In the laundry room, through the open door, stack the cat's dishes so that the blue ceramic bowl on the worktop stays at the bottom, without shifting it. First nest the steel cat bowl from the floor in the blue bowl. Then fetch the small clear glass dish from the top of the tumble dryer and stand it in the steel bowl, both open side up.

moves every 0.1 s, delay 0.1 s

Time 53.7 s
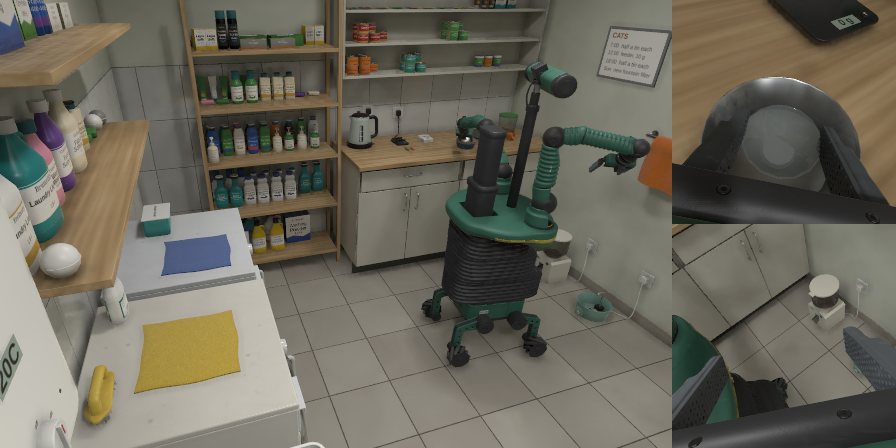C528 R810682721507565576599505486110e733636700 L725728987535562570589500455066e714670863

hold
hold
L499498498500500500512
hold
hold
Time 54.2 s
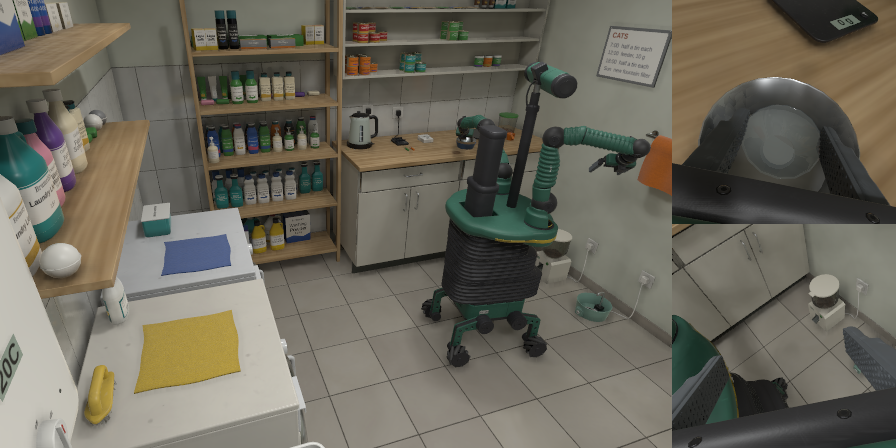C528 R810682721507565576599505486110e733636700 L726728987535562570589500455070e714670863

L500498499
L500495498
L498488496
L496480491500500500503
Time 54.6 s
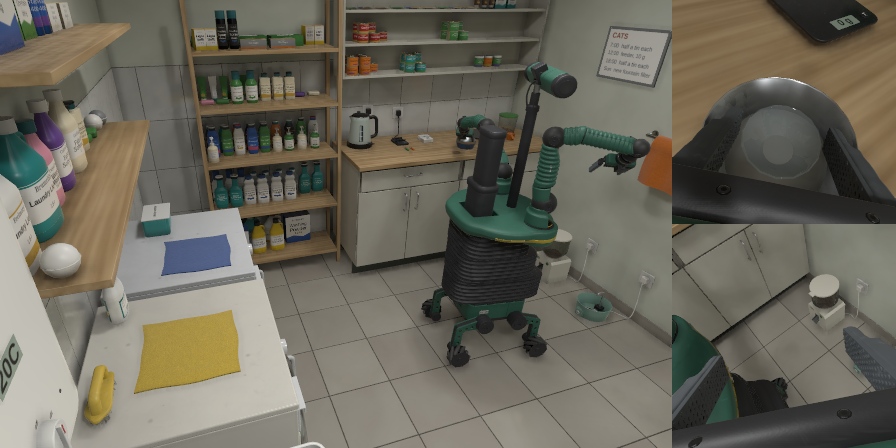C528 R810682721507565576599505486110e733636700 L725727987535562570589500455078e714669863

L493475486
L490472480500500500511
L487472474
L485473469500500500510
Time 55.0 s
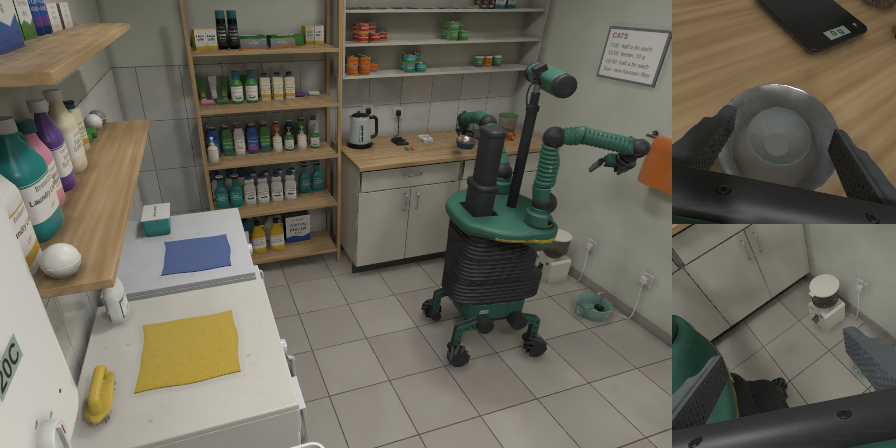C528 R810682721507565576599505486110e733636700 L722717980535562570589500455089e714663858

L482474465
L483476464499501500508
L484478467499501500500
L487482474499500500503
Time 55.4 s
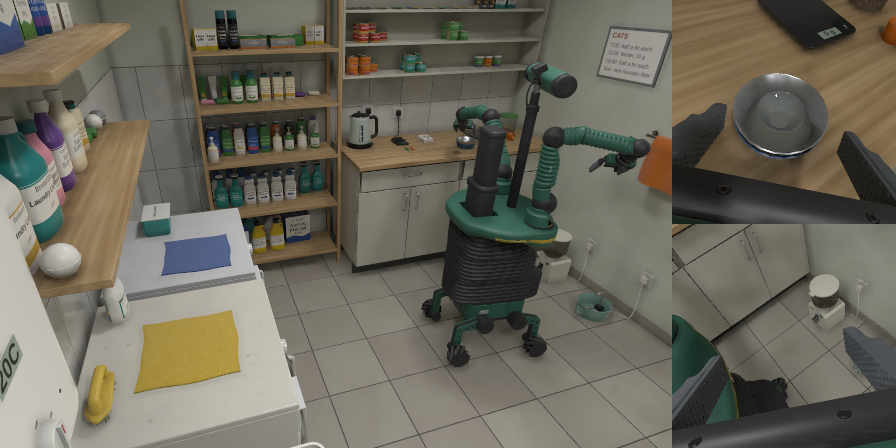C528 R810682721507565576599505486110e733636700 L715707966535562570589500455107e712652845

L492488483
L495494491
L498497496500501500500
hold
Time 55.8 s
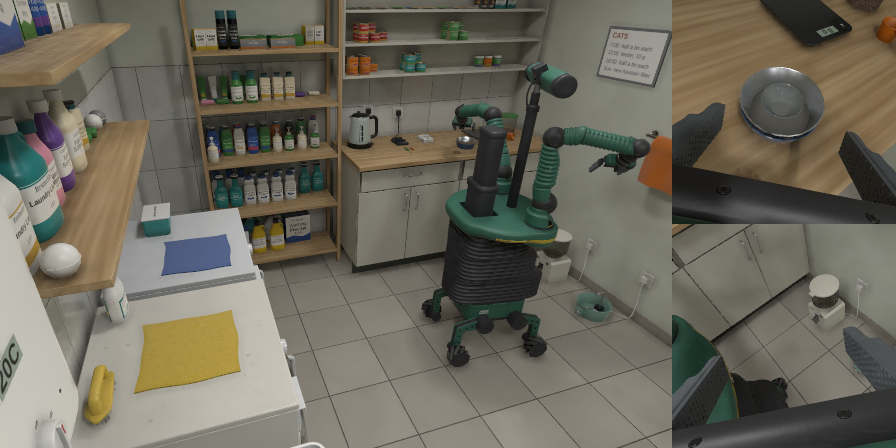C528 R810682721507565576599505486110e733636700 L712703960535562570589500455110e712647839

hold
hold
hold
hold
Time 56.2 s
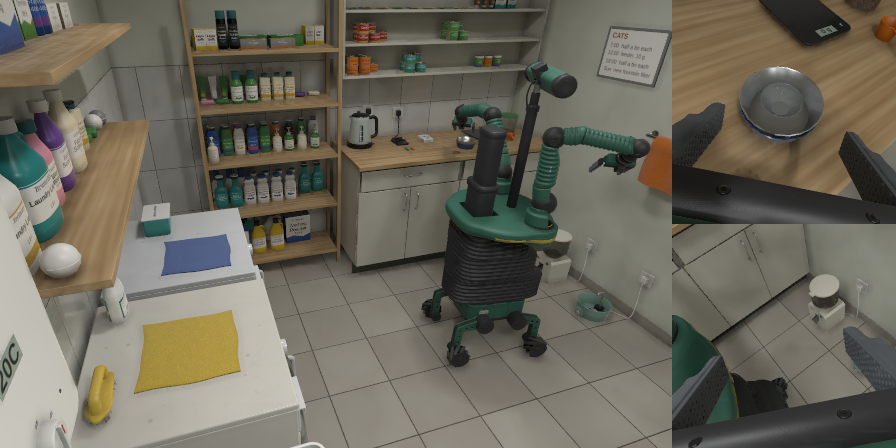C528 R810682721507565576599505486110e733636700 L712703960536562570589500455110e712647839

hold
hold
hold
hold
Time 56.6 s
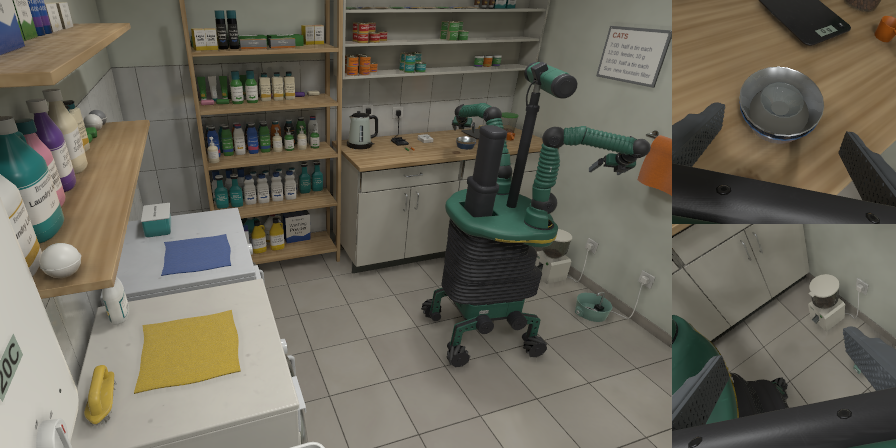C528 R810682721507565576599505486110e733636700 L712703960536562570589500455110e712647839

done
